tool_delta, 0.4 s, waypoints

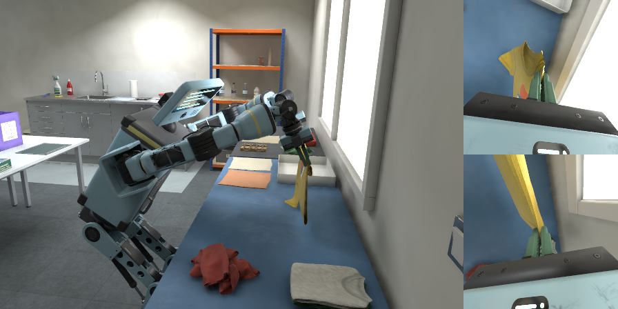R 279 362 1200, 43 90 -7, 89 -44 -15, 4. L 335 364 1590, 43 90 -6, 89 -43 -14, 4. Base. Camera 662, 0 27 96, 100 -2 0

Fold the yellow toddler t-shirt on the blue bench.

R501543456485500500496 L500543457485500500496 B500500500
